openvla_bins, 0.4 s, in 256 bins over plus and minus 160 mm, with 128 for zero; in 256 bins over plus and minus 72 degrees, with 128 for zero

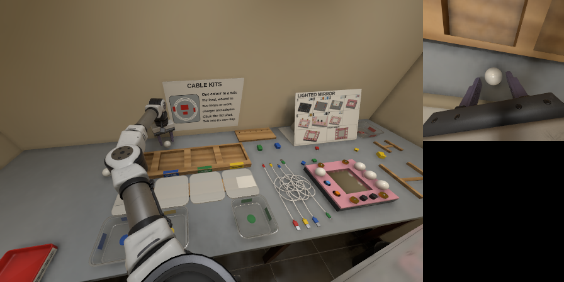R -257 2 831, -1 76 64, -85 33 -40, 54. Base. Head -20 40. Camera 576, 0 -77 -64

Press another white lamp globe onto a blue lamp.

129 137 136 128 128 128 71 128 128 128 128 128
